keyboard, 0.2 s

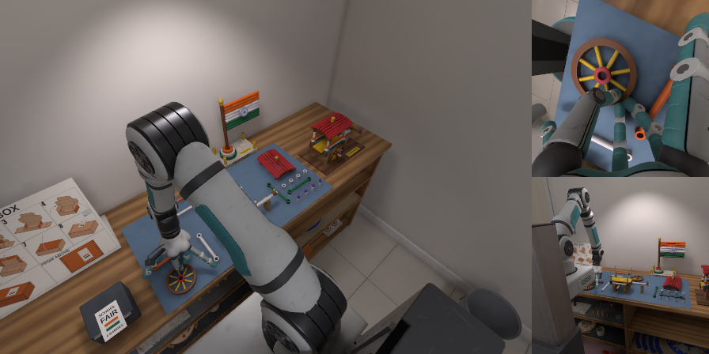R -290 861 373, 4 96 -26, -16 26 95, 7, tips 0 -12 148, 111 -36 131, 7 9 147, -7 8 147, -113 -37 129. Base. Camera 887, 0 74 67, 100 0 0

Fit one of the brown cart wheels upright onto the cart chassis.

> r1 x7 thumb 0 5 -2 index -6 3 6 middle -3 -4 -2 ring 3 -3 -2 little 4 2 3
